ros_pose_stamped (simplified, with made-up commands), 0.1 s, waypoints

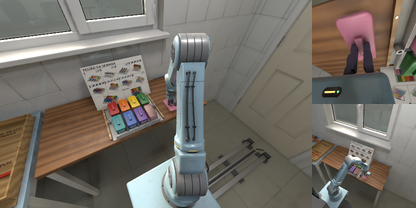R 479 -202 69, 0 0 -100, 1 100 0, 13. Base. Camera 11 147 660, 61 -32 -72, -46 -89 0
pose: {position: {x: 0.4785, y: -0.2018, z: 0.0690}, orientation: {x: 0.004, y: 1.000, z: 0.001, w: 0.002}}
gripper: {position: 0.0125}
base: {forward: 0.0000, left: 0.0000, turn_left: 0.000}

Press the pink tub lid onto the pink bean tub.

pose: {position: {x: 0.4804, y: -0.1374, z: 0.0931}, orientation: {x: 0.004, y: 1.000, z: 0.002, w: 0.002}}
gripper: {position: 0.0000}
base: {forward: 0.0000, left: -0.0003, turn_left: 0.000}
